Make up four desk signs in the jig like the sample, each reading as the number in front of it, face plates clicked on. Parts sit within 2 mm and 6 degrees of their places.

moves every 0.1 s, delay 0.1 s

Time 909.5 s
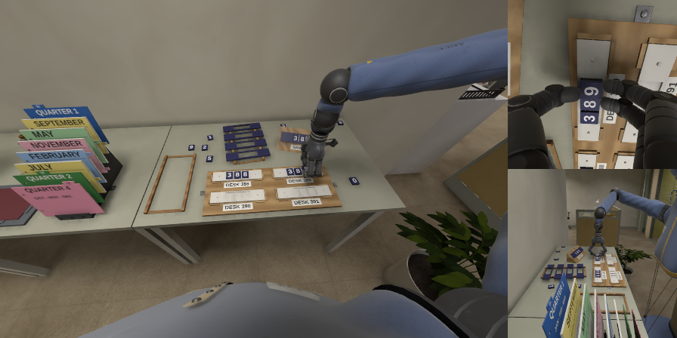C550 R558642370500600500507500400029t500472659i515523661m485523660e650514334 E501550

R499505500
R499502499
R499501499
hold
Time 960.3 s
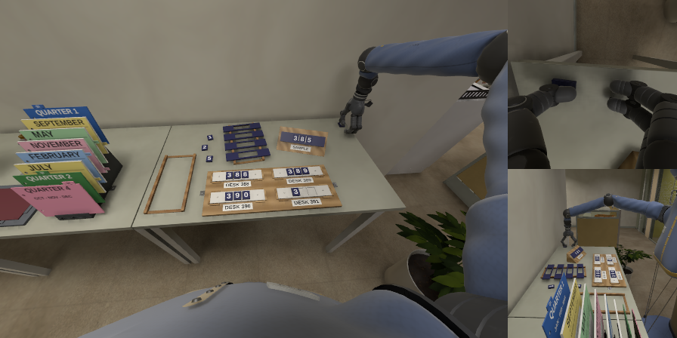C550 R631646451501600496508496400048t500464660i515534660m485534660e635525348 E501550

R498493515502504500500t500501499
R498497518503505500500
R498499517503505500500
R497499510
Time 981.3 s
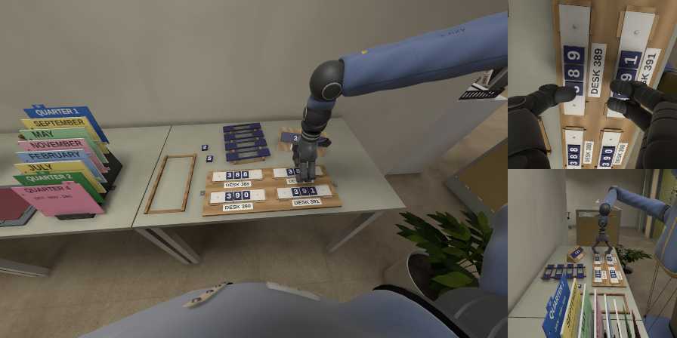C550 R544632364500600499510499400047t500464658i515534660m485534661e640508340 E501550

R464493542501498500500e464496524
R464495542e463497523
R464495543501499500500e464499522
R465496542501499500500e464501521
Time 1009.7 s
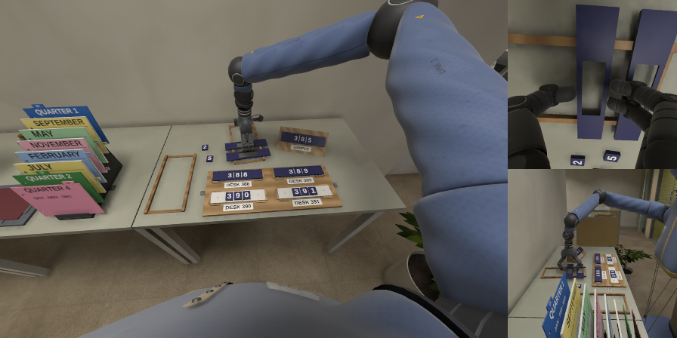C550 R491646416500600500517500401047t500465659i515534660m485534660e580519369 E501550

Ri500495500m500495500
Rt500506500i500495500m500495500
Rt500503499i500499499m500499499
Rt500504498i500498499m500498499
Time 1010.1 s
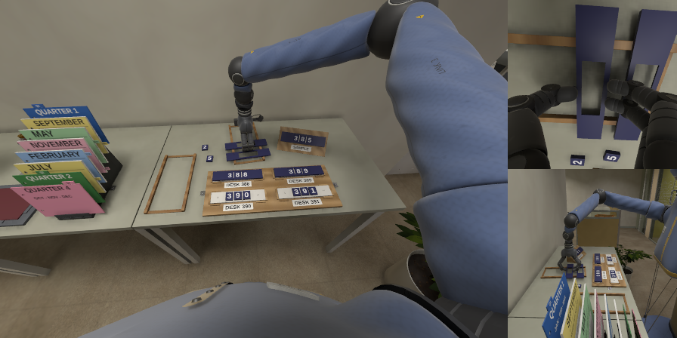C550 R491646416500600500517500402040t500467660i515530660m485530661e580519369 E501550

R499499499
R499494498
R499487496500501500500
R499481485
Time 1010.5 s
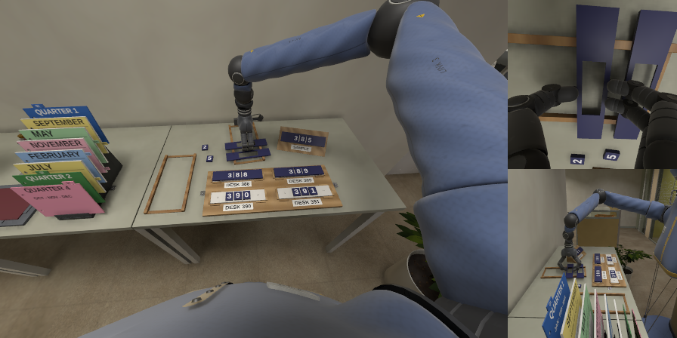C550 R491644415500600500517500401040t500468659i515531660m485531660e581518368 E501550

R498479471500502500500t500505498i500496499m500496499e509487495
R496481457500502500500e512487494
R495485449500502500500t500506497i500495498m500495498e512491495
R496489445499502500500e512495496
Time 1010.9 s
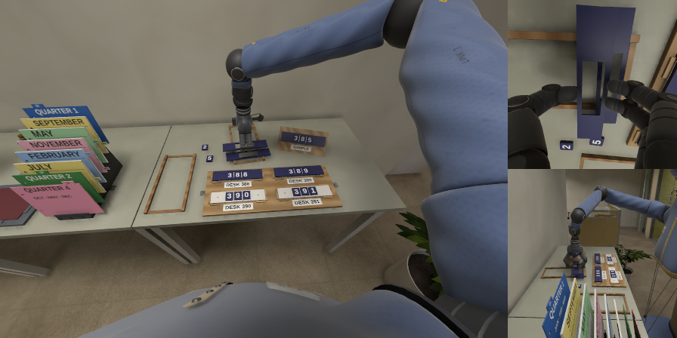C550 R490636400500600501514501401040t500468659i515531660m485531660e586512366 E501550

R495492443499502500500t500508497i500494498m500494498e510496497
R496496442
R496497442499502500500
R496500441
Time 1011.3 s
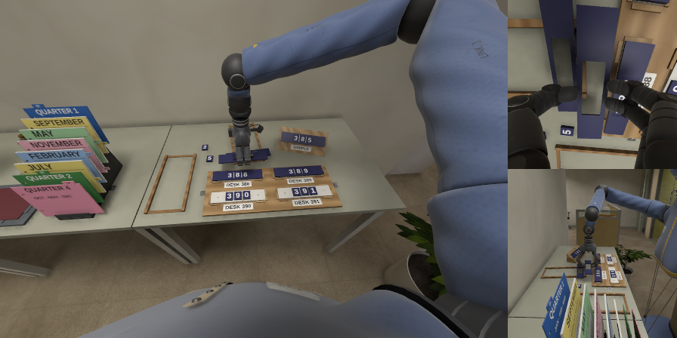C550 R489634379500600501512501401040t500468659i515531660m485531660e589510365 E501550

R495503442499502499500e496503502
R495505444499502499500e492503503
R495506448499502500500e492505503
R497508457e494510504
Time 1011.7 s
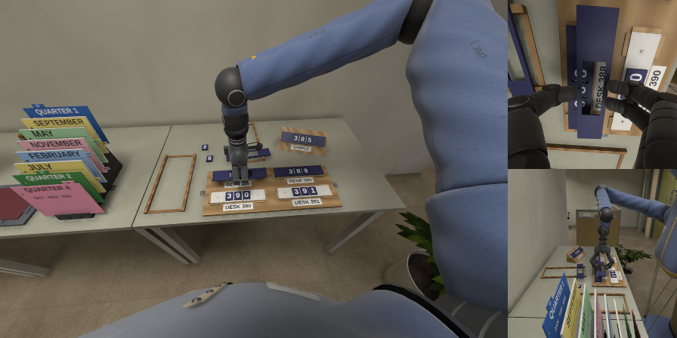C550 R487636353500600501508501400040t500468659i515531660m485531660e587511366 E501550

R497510467499501500500e492509504
R498508478
R498506486
R499503494
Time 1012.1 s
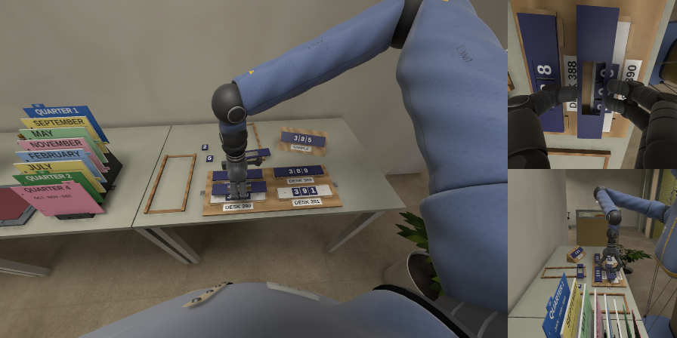C550 R487640343500600501507501400040t500468659i515531660m485531660e583513367 E501550

R499501497499500500500
hold
hold
hold
hold
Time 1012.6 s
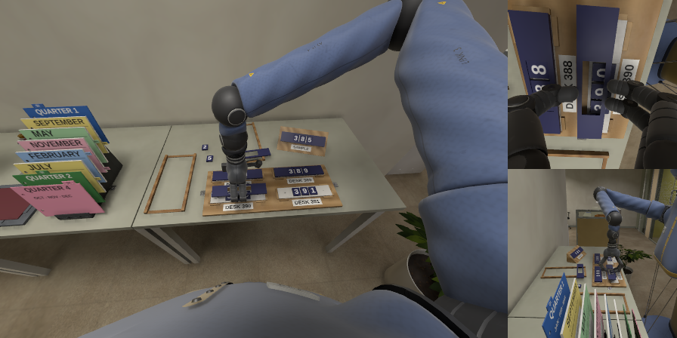C550 R487641343500600500507500400040t500468659i515531660m485531660e583514367 E501550

hold
R499499500
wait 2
R499499499
hold
R498500496
R497501491
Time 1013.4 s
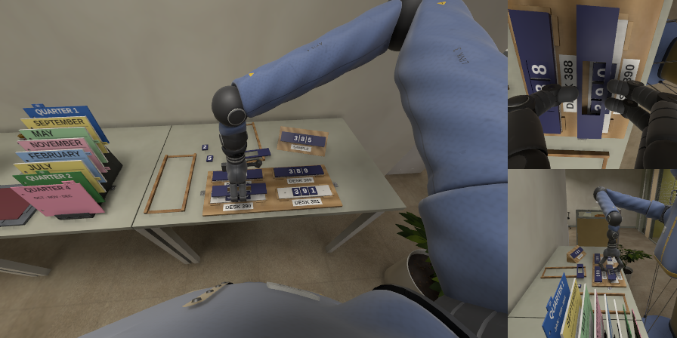C550 R487641343500600500507500400040t500468659i515531660m485531660e583514367 E501550

R496501488
R496501488
R497502492
R498503496
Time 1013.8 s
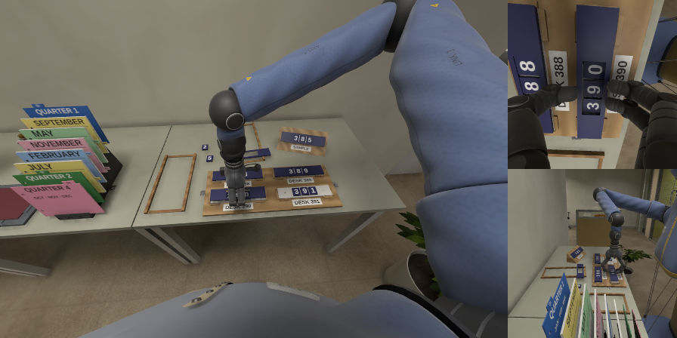C550 R486642339500600500507500400040t500468659i515531660m485531660e580515368 E501550

R499503498
R499503499
R499503499
hold
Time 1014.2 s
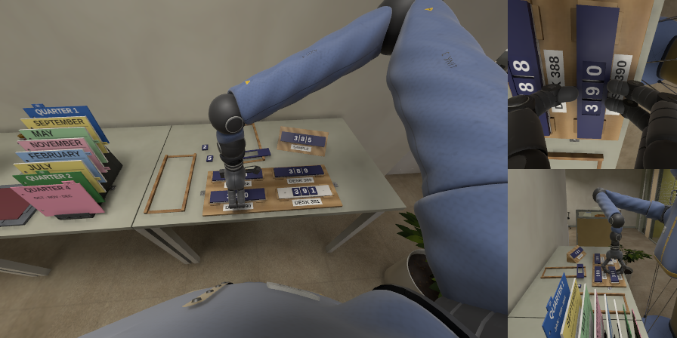C550 R485643338500600499507500400040t500468659i515530660m485531660e580517369 E501550

hold
R500505500t500511495i500492497m500492497
R500509500t500512495i500491497m500490497
R500511499i500490497m500490497
R500513499
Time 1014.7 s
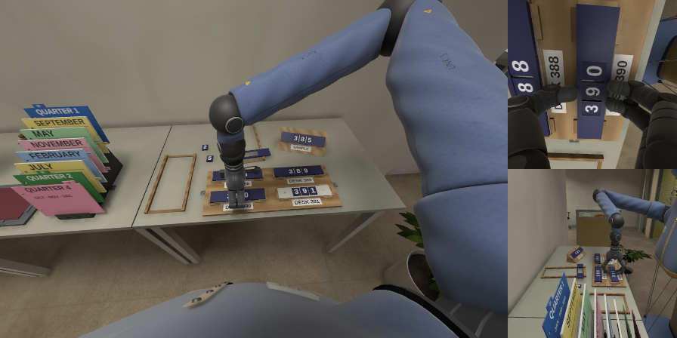C550 R485644339500600500507500400041t500467658i515531659m485531659e580518369 E501550

R500514500
R500513500
R500509500
R500505499
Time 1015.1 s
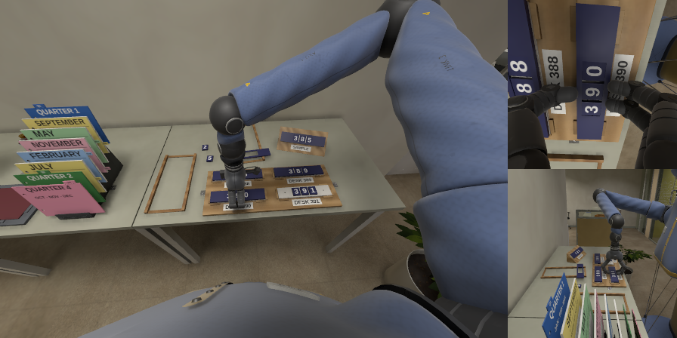C550 R485644339500600499508499400041t500467658i515531658m485531659e580518370 E501550

R500502499
R500499499
R500498499
R500497499
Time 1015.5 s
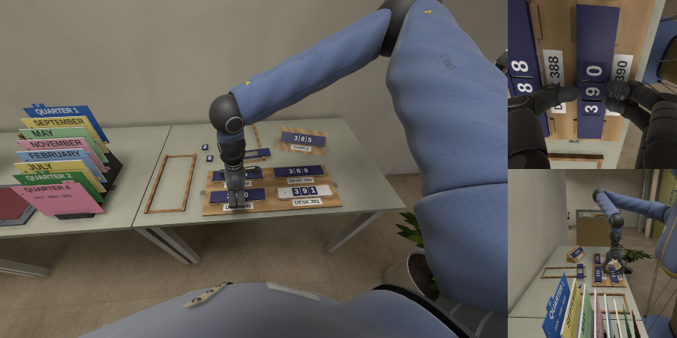C550 R486644338500600499507499400040t500468659i515531660m485531660e580517369 E501550

R499497499
hold
hold
hold
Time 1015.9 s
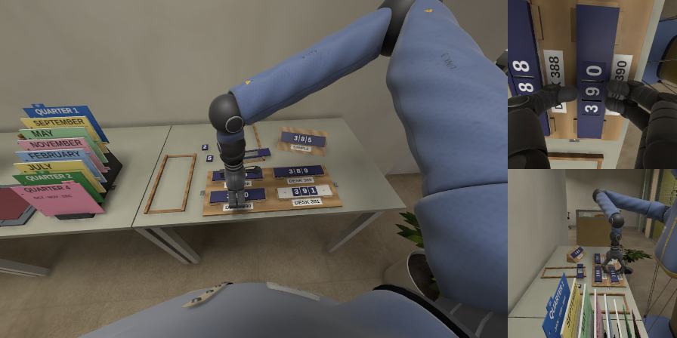C550 R485643338500600500507500400040t500468659i515530660m485530660e580517369 E501550

R499500499
R499501499
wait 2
Rt500507497i500495498m500495498
R500498500t500499500i500499500m500499500
R500497500t500498500i500502500m500502500
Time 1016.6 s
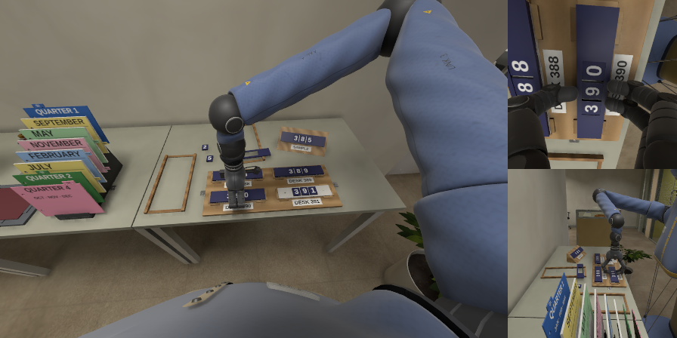C550 R485644338500600499507499400040t500468659i515530660m485530660e580517369 E501550

R499496499t500497500i500503500m500503500e501495499
R499491499t500496500i500504500m500504500
R499487502t500498500
R501483513500499500500i500501500
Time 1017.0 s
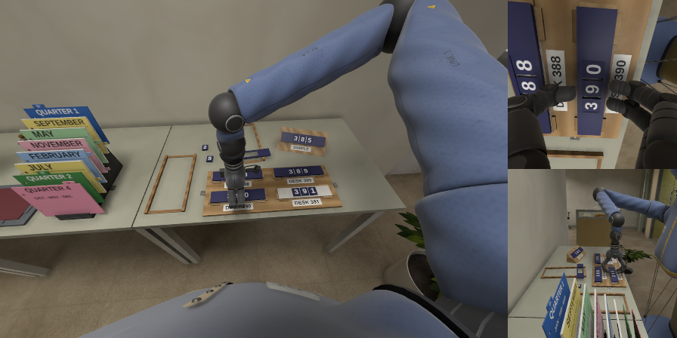C550 R486641339500600500507500400047t500464659i515534660m485534660e581515368 E501550

R503481526500498500500
R506483539500497500500
R507487548500497499500t500500499e520492494
R507490554e515495495
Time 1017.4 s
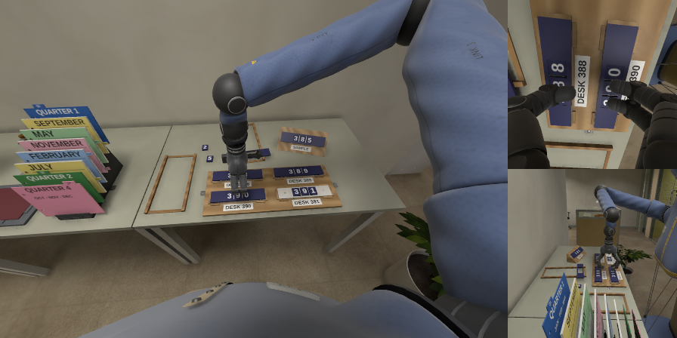C550 R487635351500600499511499401048t500464659i515534660m485534660e586511366 E501550

R507493555501498500500e512497496
R507497555501498500500e510500498
R507500554501498500500e505501499
R507503551501498500500
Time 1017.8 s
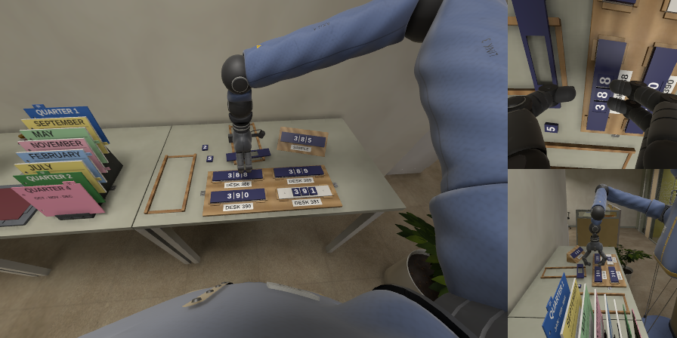C550 R491633377500600498514498401047t500464658i515534660m485534660e591509364 E501550

R507505548502498500500
R505507539501498500500
R503508529501498500500
R502507519
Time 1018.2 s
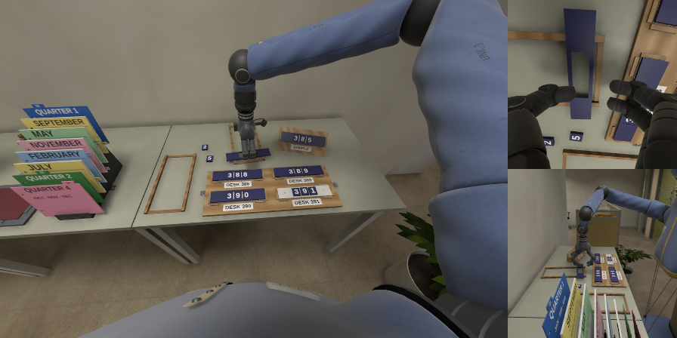C550 R493635393500600498516498401047t500464658i515534660m485534660e591511365 E501550

R501506511
R500503504
hold
hold
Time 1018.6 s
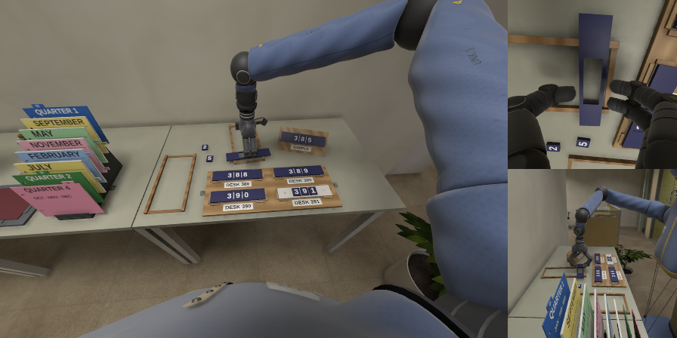C550 R494638397500600499517499401047t500464658i515534660m485534660e591513365 E501550

hold
hold
R499508500
R500516500500499499500
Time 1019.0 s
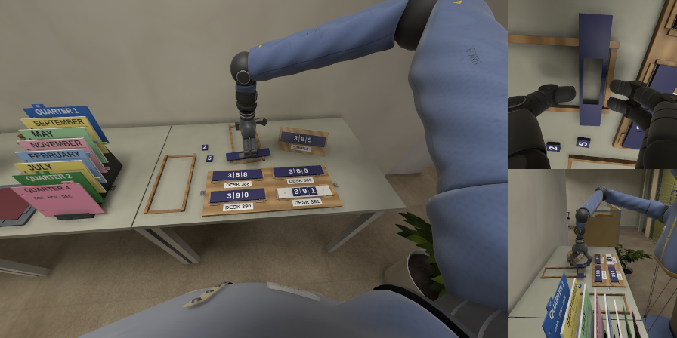C550 R494639397500600500517500401047t500464658i515534660m485534660e590514366 E501550

R500517499
R499511499e499506502
R499507499
R499504499
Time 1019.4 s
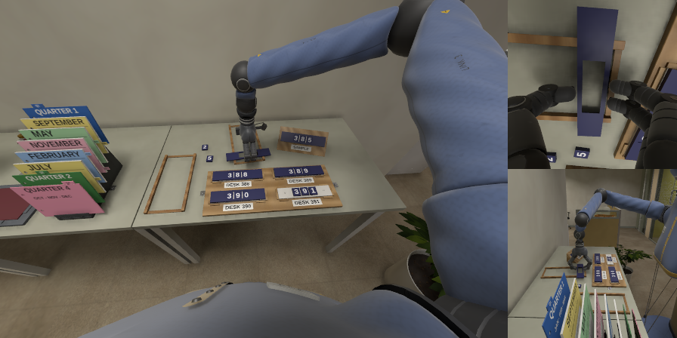C550 R494645397500600499518499402047t500464658i515534660m485534660e589517367 E501550

hold
hold
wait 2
Rt500504500i500496500m500496500
Ri500495500m500495500
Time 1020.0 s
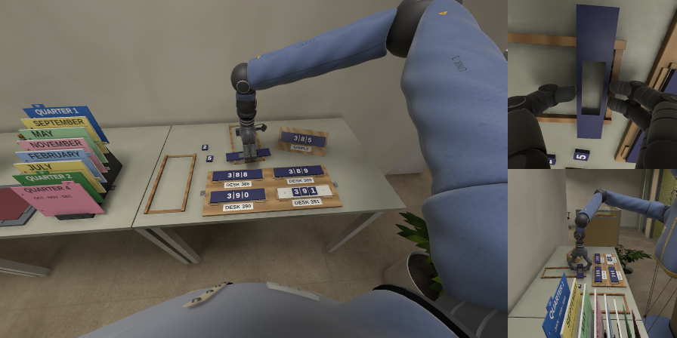C550 R494646397500600499518499402046t500465658i515533660m485534660e589517367 E501550

Rt500504500i500495500m500495500
Rt500506500i500495500m500495500
Rt500502500i500499500m500499500
Rt500504498i500497498m500497498
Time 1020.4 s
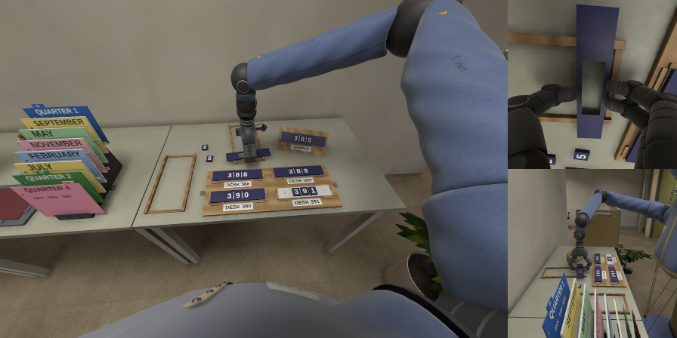C550 R494645397500600499518499402040t500467659i515530661m485530661e589517367 E501550

Rt500504498
R500494499500501500500t500506498i500495498m500496498
R501488498t500506498m500495499
R508483492500501500500
R517482483500501500500t500507497i500494498m500494498
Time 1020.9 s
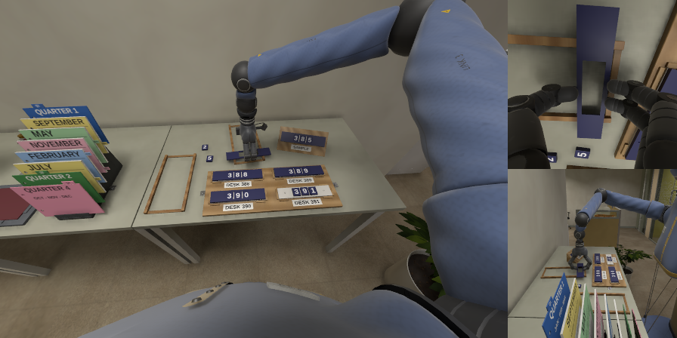C550 R495643397500600499517499401040t500468659i515530660m485530660e591515366 E501550

R528482475500502500500
R535484470500502500500e539491485
R538488467500502500500e541492483
R539491465e542493481
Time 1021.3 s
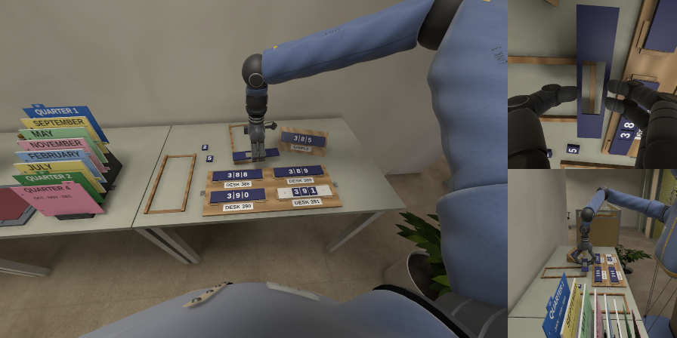C550 R507636387500600500514500401040t500468659i515530660m485530660e607511360 E501550

R539494465499502500500
R539496465
R540498465499502499500
R540499465
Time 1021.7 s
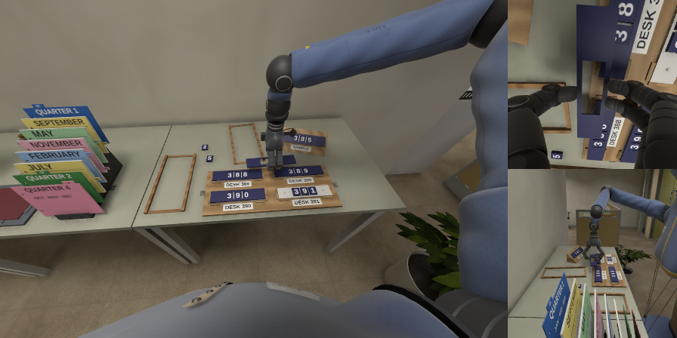C550 R524634372499600500512500401040t500468659i515530660m485530660e625510351 E501550

R540501465499502499500e542502475
R540504465e540504474
R537506468499502499500e538507475
R533507471e534510477
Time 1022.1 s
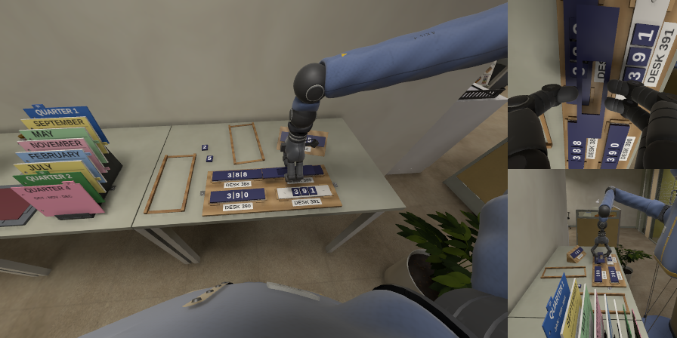C550 R541636358500600500510500400040t500468659i515530660m485530660e641511340 E501550

R527508476499502500500e529511479
R520508481
R513507487
R508506491500500499500
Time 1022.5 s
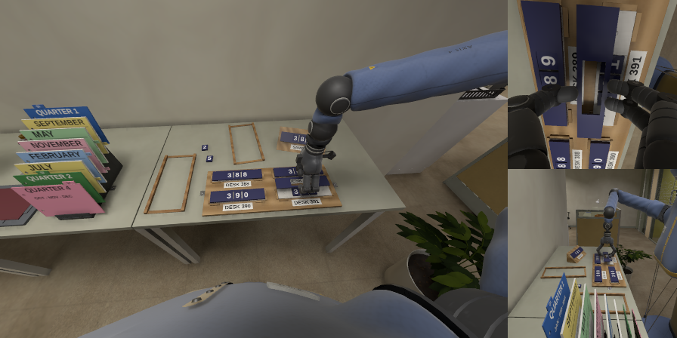C550 R551640349499600500507500400040t500468659i515530660m485530660e651515334 E501550

hold
hold
hold
R498499494
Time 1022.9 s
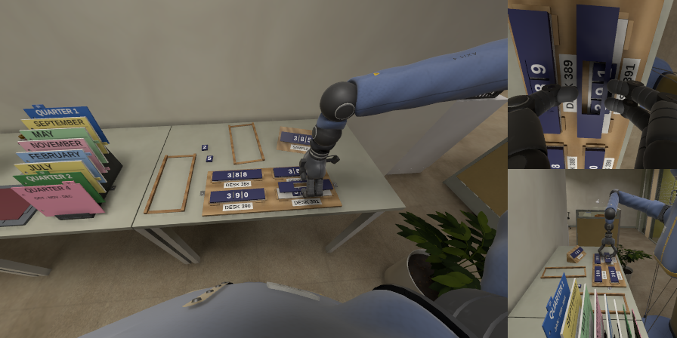C550 R553641348500600500507500400040t500468659i515530660m485530660e651516333 E501550

R497499489
R496501487
R497502490
R498502494
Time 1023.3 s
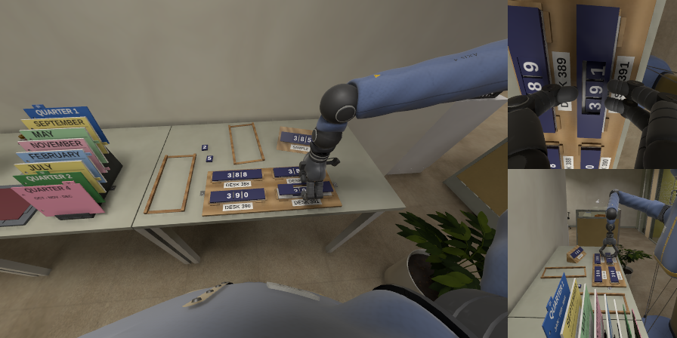C550 R552642344500600500507500400040t500468659i515530660m485530660e651517334 E501550

R499502498
R499503499
R499503499
hold
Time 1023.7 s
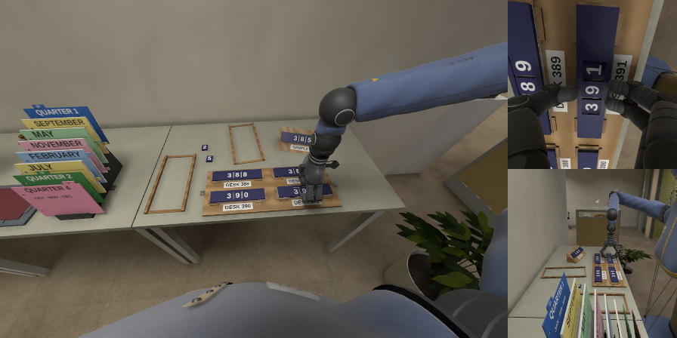C550 R552643344500600500507500400040t500468659i515530660m485530660e651518335 E501550

R499500499
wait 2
R499504499t500511495i500492497m500492497
R499508499t500513495i500490497m500490497
R499510499t500513495m500490497
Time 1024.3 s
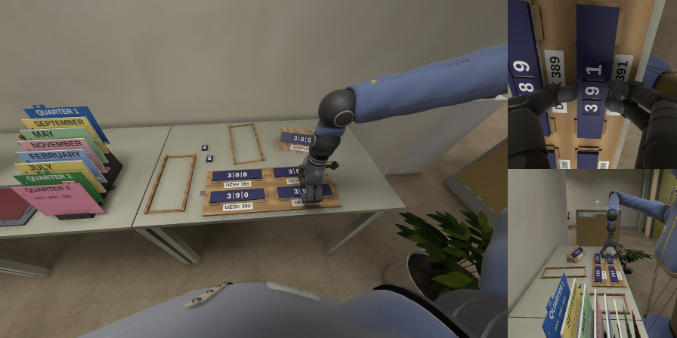C550 R552644344500600500507500400040t500467658i515531660m485531660e651518335 E501550

R499512499i500490497e500508502
R499513499
hold
R499508499
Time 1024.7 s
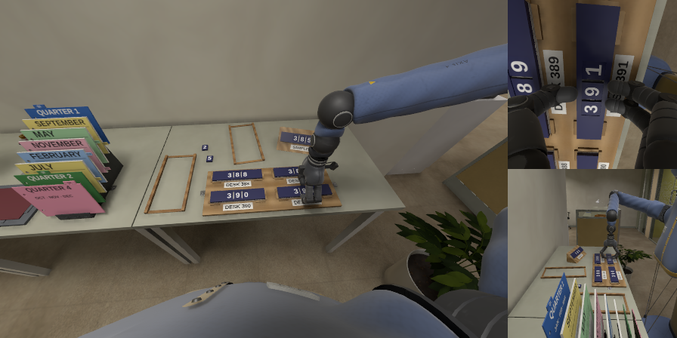C550 R552645344500600499508499400041t500467658i515531658m485531658e650518336 E501550

R499504499
R499501499
R499498499
R499496499
R499495499
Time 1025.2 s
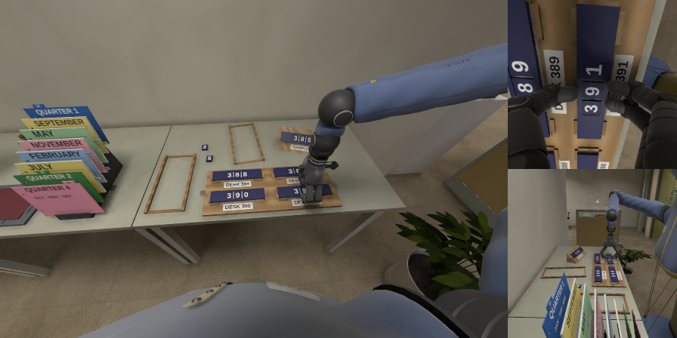C550 R552644344500600499507499400040t500468659i515531660m485531660e651518335 E501550

hold
hold
hold
R499500499
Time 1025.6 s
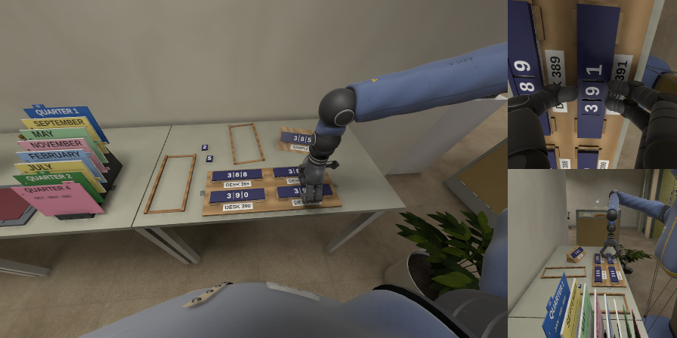C550 R552643344500600500507500400040t500468659i515531660m485531661e651517335 E501550

R499502499
hold
hold
hold
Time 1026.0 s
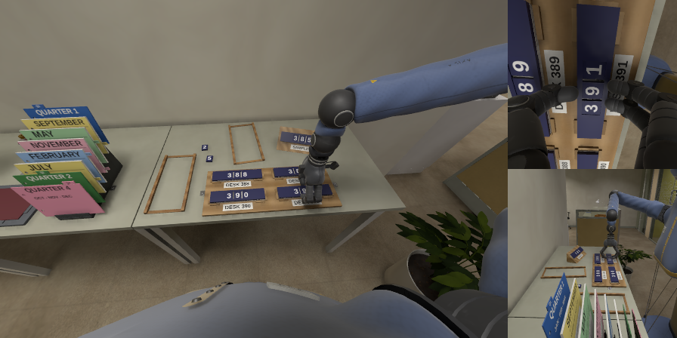C550 R552644344500600499507499400040t500468659i515531660m485531660e651518335 E501550

R499499499t500509496i500492497m500492497
R499498499t500503499i500497499m500497499
R499497499t500499500i500501500m500501500
R499495499t500498500i500503500m500502500
R499491499t500496500i500504500m500504500
R499485499i500503500
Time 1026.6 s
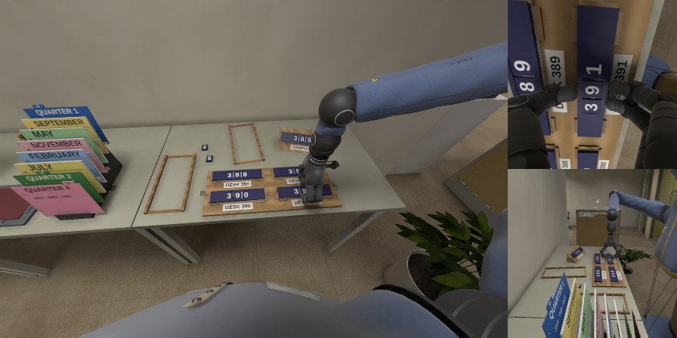C550 R552642343500600500507500400044t500466659i515533660m485532661e651517334 E501550

R500475500i500501500e506484489
R501466501e507478485
R502456503e509474481
R504449506e511473477
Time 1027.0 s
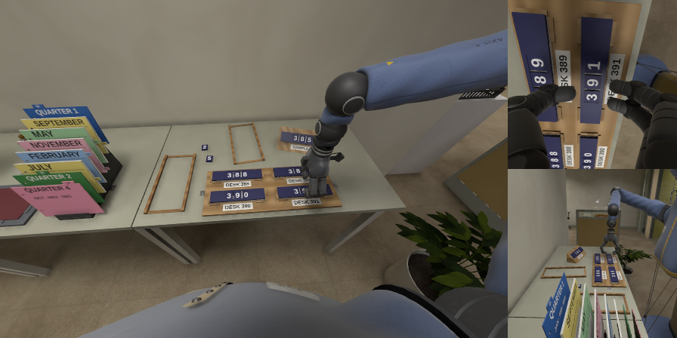C550 R553629344500600500507500400048t500464659i515534660m485534661e653508329 E501550

R507446509t500500499e512473474
R510448511e512477474
R513452516e512481475
R515460519e511486478
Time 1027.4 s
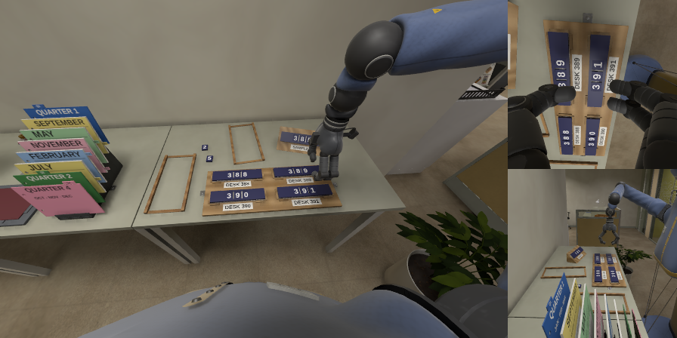C550 R557608349500600500507500400048t500464658i515534660m485535661e657497319 E501550

R517474521e508486481
R516487520e504485485
R512497515e501488491
R507502508e500493495
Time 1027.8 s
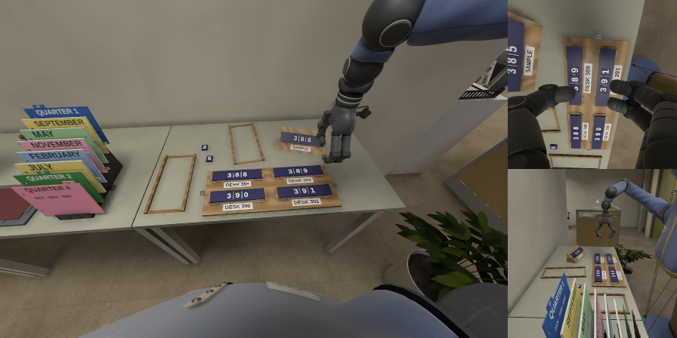C550 R563601357500600499507499400048t500464658i515534660m485535661e659492313 E501550

R502502503e501498497
R500501500e501501498
R499499499e502502499
hold
